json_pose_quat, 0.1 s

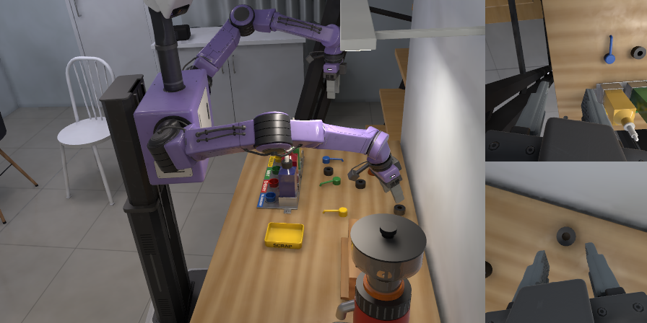R 695 -138 84, 36 13 -92, 33 -95 0, 50. L 570 319 232, 0 0 -100, -39 -92 0, 46. Base. Camera 370 -1279 905, -9 86 -51, 99 5 -10
{"right": {"position": [0.695, -0.138, 0.084], "rotation": [0.033, -0.967, -0.163, -0.192], "gripper": 0.050}, "left": {"position": [0.570, 0.319, 0.232], "rotation": [0.001, 0.980, -0.201, 0.000], "gripper": 0.046}, "base": [0.000, 0.000, 0.000]}

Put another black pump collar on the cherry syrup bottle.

{"right": {"position": [0.707, -0.137, 0.060], "rotation": [0.051, -0.948, -0.235, -0.209]}, "left": {"position": [0.570, 0.320, 0.233]}}
